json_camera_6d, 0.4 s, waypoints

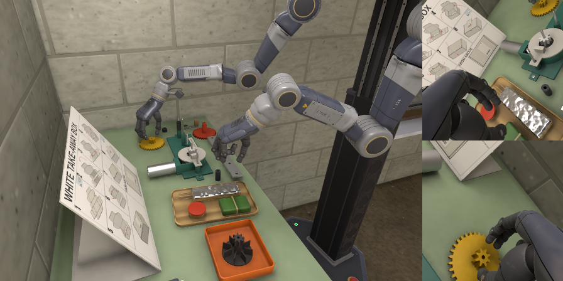R -236 -26 1128, -1 86 51, -74 34 -58, 38, tips 15 20 124, 24 73 125, 6 73 125, -10 40 66, -21 39 60. L 57 47 802, 0 86 51, 99 8 -13, 28, tips 15 -26 125, 24 -69 126, 6 -69 125, -10 -40 66, -21 -39 60. Base. Camera 601, 1 -86 -51
{"right": {"position": [-0.236, -0.026, 1.128], "rotation": [0.672, 0.381, -0.635, -0.741, 0.338, -0.580], "gripper": 0.038, "thumb": [0.015, 0.020, 0.124], "index": [0.024, 0.073, 0.125], "middle": [0.006, 0.073, 0.125], "ring": [-0.010, 0.040, 0.066], "little": [-0.021, 0.039, 0.060]}, "left": {"position": [0.057, 0.047, 0.802], "rotation": [0.149, -0.506, 0.850, 0.989, 0.080, -0.126], "gripper": 0.028, "thumb": [0.015, -0.026, 0.125], "index": [0.024, -0.069, 0.126], "middle": [0.006, -0.069, 0.125], "ring": [-0.010, -0.040, 0.066], "little": [-0.021, -0.039, 0.060]}, "base": [0.000, 0.000, 0.000]}

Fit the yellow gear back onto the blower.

{"right": {"position": [-0.237, -0.006, 1.138], "rotation": [0.672, 0.380, -0.636, -0.741, 0.339, -0.580], "gripper": 0.028, "thumb": [0.015, 0.025, 0.124], "index": [0.024, 0.069, 0.125], "middle": [0.006, 0.069, 0.125], "ring": [-0.010, 0.041, 0.066], "little": [-0.021, 0.039, 0.060]}, "left": {"position": [0.057, 0.047, 0.802], "rotation": [0.156, -0.504, 0.849, 0.988, 0.083, -0.131], "gripper": 0.028, "thumb": [0.015, -0.026, 0.125], "index": [0.024, -0.069, 0.125], "middle": [0.007, -0.069, 0.125], "ring": [-0.010, -0.040, 0.067], "little": [-0.020, -0.039, 0.059]}, "base": [0.000, 0.000, 0.000]}
